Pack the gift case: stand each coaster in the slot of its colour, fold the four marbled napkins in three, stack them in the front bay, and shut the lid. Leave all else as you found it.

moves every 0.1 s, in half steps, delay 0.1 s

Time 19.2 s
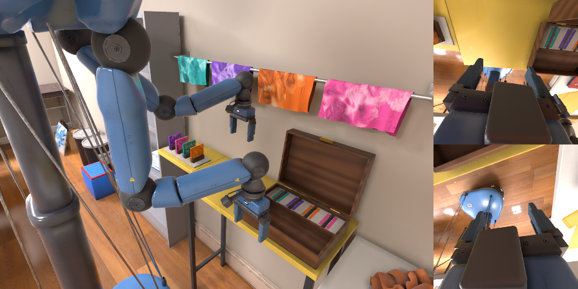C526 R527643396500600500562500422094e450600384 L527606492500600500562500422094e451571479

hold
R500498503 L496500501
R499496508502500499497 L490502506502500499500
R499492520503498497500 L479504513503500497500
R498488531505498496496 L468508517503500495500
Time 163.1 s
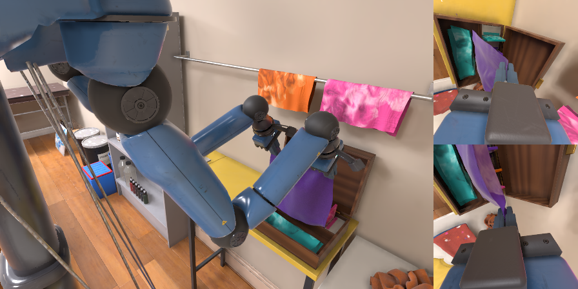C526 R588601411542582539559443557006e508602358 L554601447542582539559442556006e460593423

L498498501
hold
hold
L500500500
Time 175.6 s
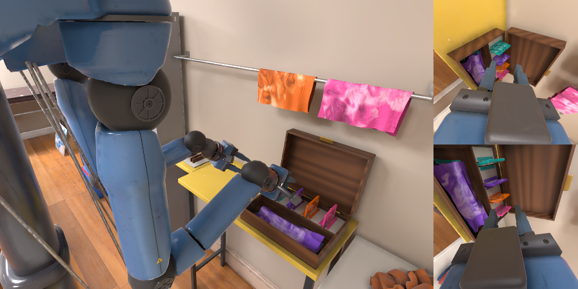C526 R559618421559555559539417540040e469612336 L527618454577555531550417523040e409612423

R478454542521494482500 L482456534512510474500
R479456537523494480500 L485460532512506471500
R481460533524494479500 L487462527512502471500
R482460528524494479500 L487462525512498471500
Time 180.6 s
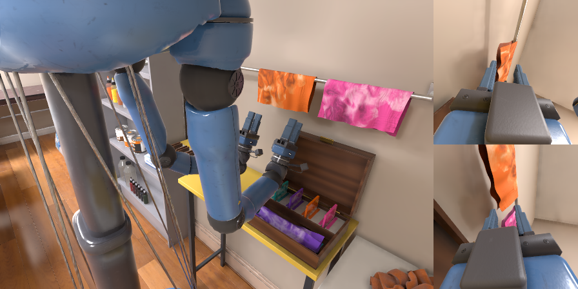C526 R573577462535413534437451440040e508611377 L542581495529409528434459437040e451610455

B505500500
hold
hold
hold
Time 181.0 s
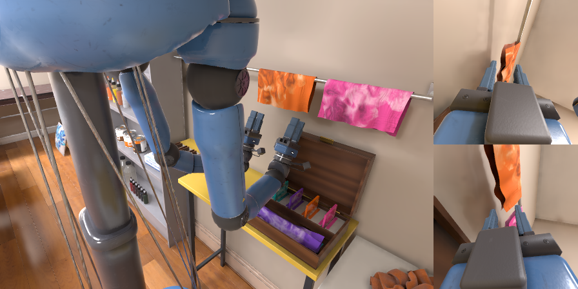C526 R575577464535413534437451440040e510611379 L544581497529409528433459437040e454610457

hold
hold
R497496505502500499500 L501496502503500497500
R492492512505500496500 L501488504508500493500
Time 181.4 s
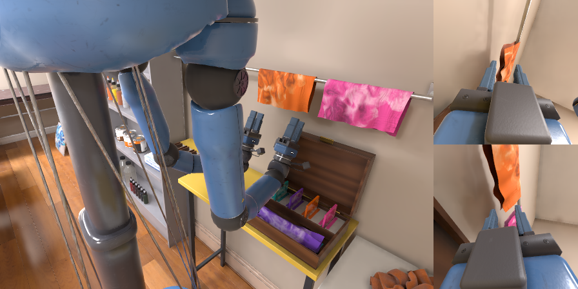C526 R575577463535413534437451440040e510611379 L543581497529409528433459437040e453610457

R486486520508500493500 L502480506511500488500
R483480526509500492500 L502474509514500485500
R486478523508500491500 L504474507512500487500
R492480518505500493500 L504474507508500491500
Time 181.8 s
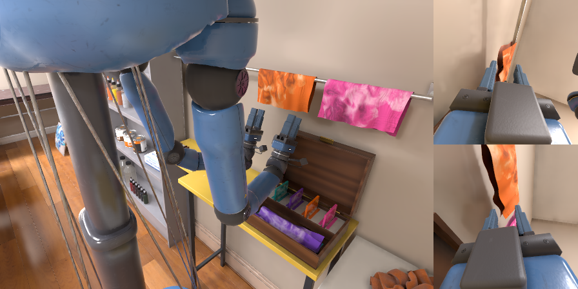C526 R572574467531410529434457438040e512610384 L544577498522405521431470435040e459608460

R495480510503500497500 L503472503506500495500
R498480504 L501472502
R500478503 L500472500
R503478503 L500472500
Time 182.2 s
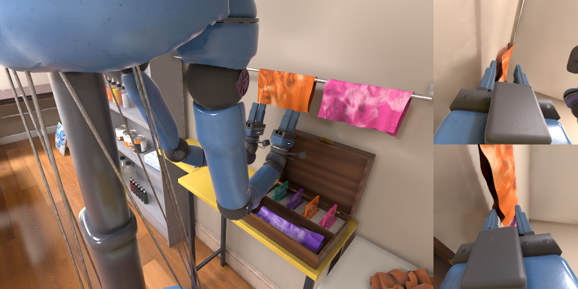C526 R571570470529408527433461437040e514609387 L545571499518403516429476433040e462607462

R504480505 L501474502
R507480505 L503476503
R510480505 L504480505
R511480504 L504482505
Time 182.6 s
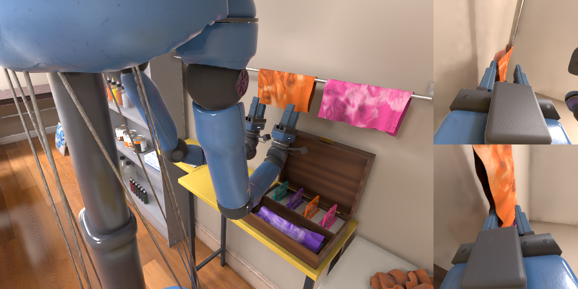C526 R572565471529408527433461437040e514609388 L545565499518403516429476433040e461607461

R514482501 L504486505
R516486497 L503490503
R518490490 L501492502
R517492486 L501494502
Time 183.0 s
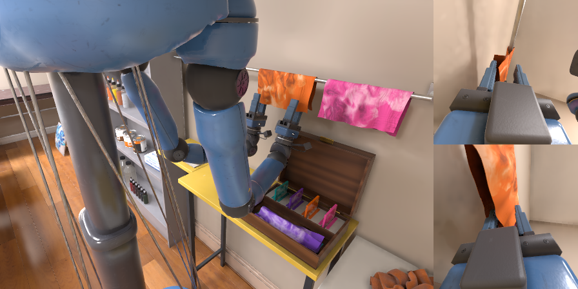C526 R575561472529408527433461437040e515608389 L546562500518403516429476433040e462607462

R514494488
R509496492 L500498500
hold
hold
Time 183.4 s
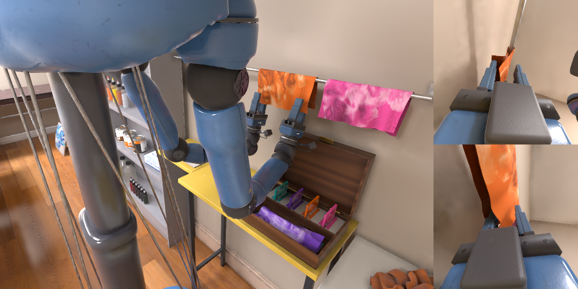C526 R578560469529408527433461437040e516608388 L546561501518403516429476433040e462607462

hold
hold
hold
L500500497
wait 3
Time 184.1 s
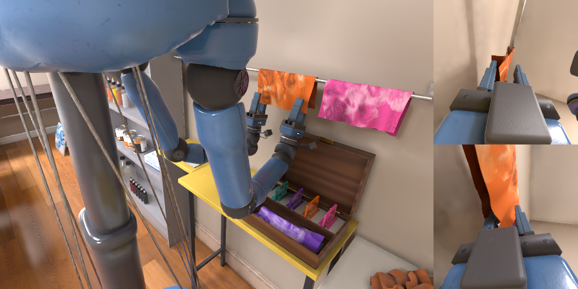C526 R578560469529408527433461437040e516608388 L546562500518403516429476433040e462607462

R499500498500500500460 L500500500500500500460
hold
hold
L499498498
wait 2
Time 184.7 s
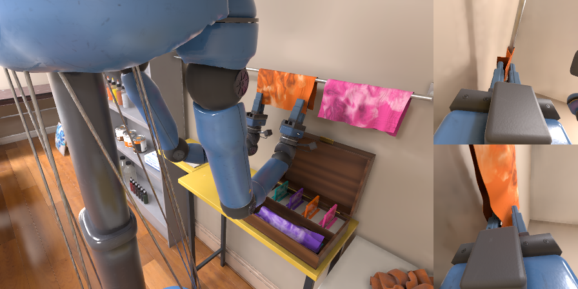C526 R578560469529408527433461437020e516608388 L546561500518403516429476433007e462607462

hold
hold
hold
hold
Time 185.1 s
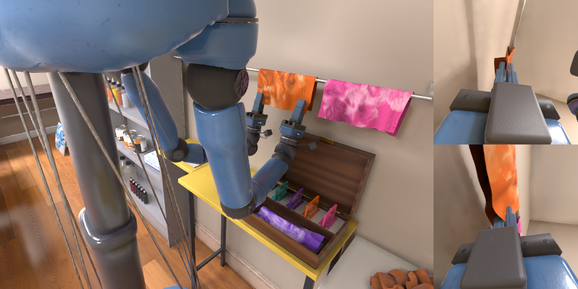C526 R578560469529408527433461437006e516608388 L546561500518403516429476433006e462607462

hold
hold
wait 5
R500500500498500501500 L500500500497502503500
R499500498497498503500 L500500500495502504500
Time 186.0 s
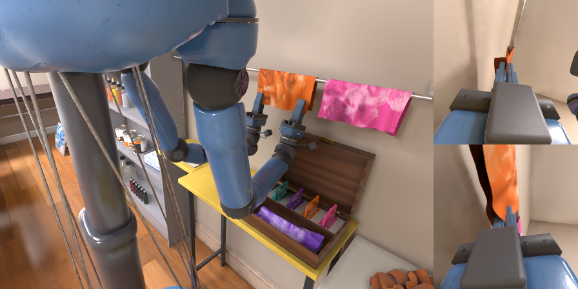C526 R578560469529408527433460437006e516608388 L546561500518403516429476433006e462607462

R497500497494498505500 L496498498494506508500
R496500495491498508500 L495498497489510512500
R495500494489496512500 L495498497487512516500
R496500493486494515500 L496498495486514520500
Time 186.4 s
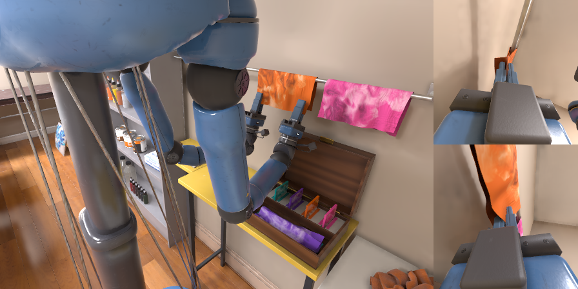C526 R578560468533411533437454438006e514610384 L546561500526406522428466439006e457609460

R495502494483492514500 L496500495483516523500
R495502494483492514500 L495500494483516523500
R493502492485492516500 L496500493484516524500
R492504494483492514500 L496502493484516524500
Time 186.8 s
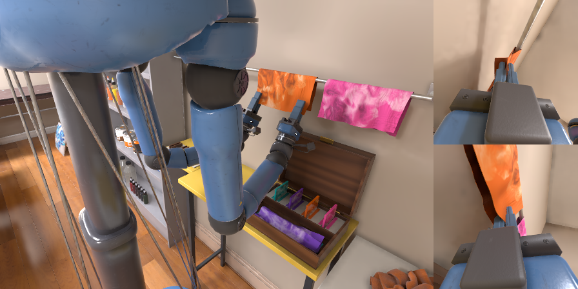C526 R577561467540420545446440441006e508611376 L545561499544415528429447453006e445611455

R493506495482490516500 L496504493485518526500
R493504495482490516500 L496504493487518525500
R490504495480492517500 L496504493487514525500
R490506495479494515500 L498504491487510527500
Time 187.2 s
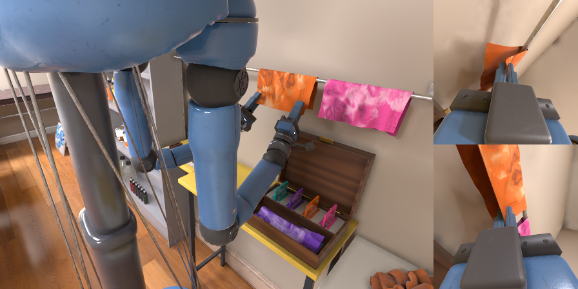C526 R575562466546432558458426447006e503612369 L544562497563429530436430469006e434612451

R492506494477494517500 L496504490486508530500
R492506494477496517500 L495506491486506530500
R491506492476498518500 L493508492486504530500
R491508492476500518500 L493508492486502530500
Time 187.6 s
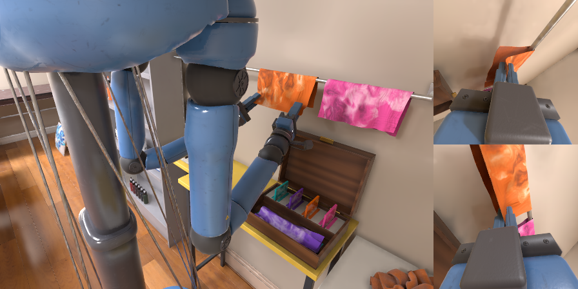C526 R573563465551450570471413460006e498612362 L543563495579448533452415480006e426612447

R492508494476500518500 L492508491489502530500
R492508494477500517500 L494508490489502528500
R492506494481498514500 L495506491490500525500
R493506495484498512500 L495504494491500521500
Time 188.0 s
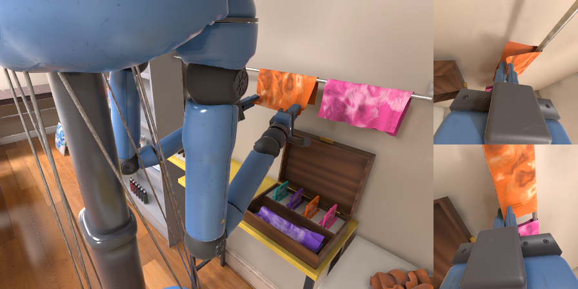C526 R572565463556470577483405476006e495612358 L542565494588469535471405489006e420611445

R496504498488500508500 L497504497495502512500
R499502498493500504500 L500502497497502508500
R499500498
L500500500
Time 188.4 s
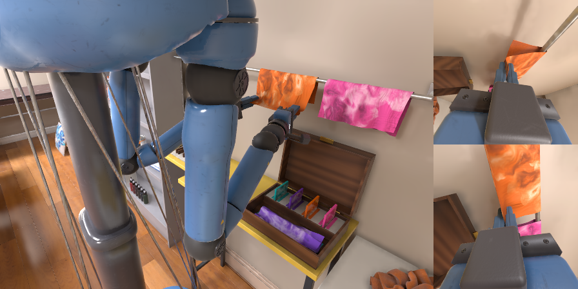C526 R571565462557479579488402483006e494612357 L541565493591479536480402493006e420611445

R498500501500500500500
hold
hold
hold
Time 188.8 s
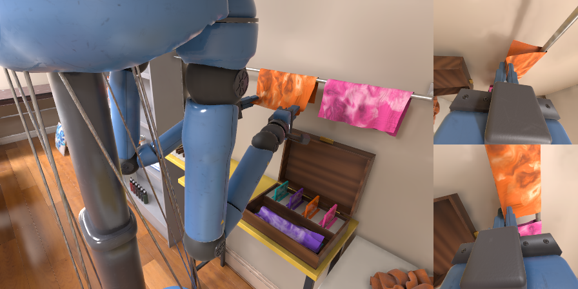C526 R571566462558480579488402483006e494612357 L541566493591479536481402493006e420611445

hold
B498500500
B490499500
B477498500
R495496494 B462497499
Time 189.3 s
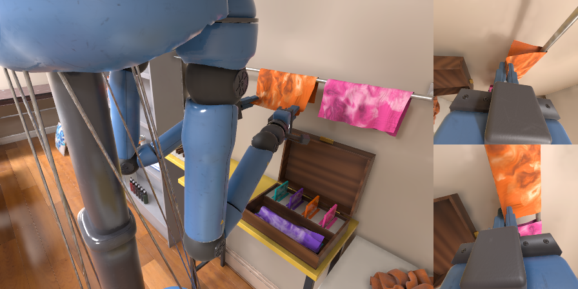C526 R570566462558480579488402483006e493612356 L541566493591479536481402493006e419611444

B451496499
B444495499
B444495500
B449495500
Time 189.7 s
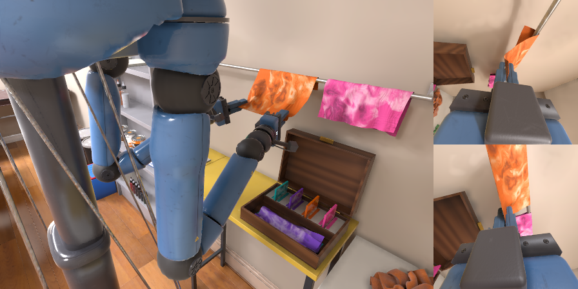C526 R555566448558479579488402483006e479612342 L526566478591479536480402493006e404611431

B459496500
B472498499
B487499499
hold
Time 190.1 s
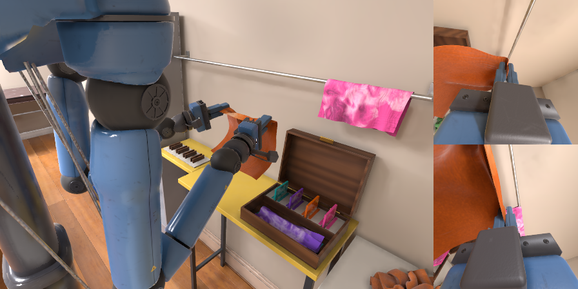C526 R540565433558479579487402483006e465612329 L510565463591479535480402492006e390611417

hold
hold
hold
hold
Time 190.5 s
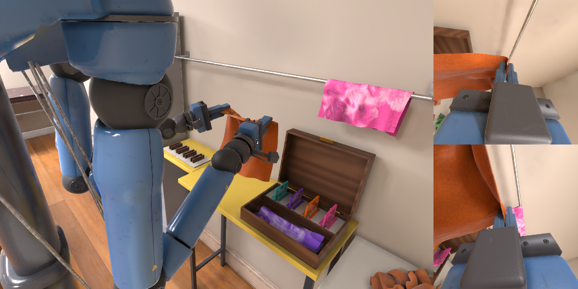C526 R542566434558480579488402483006e464612329 L512566465591479535481402493006e390611417

B500500500
hold
hold
hold
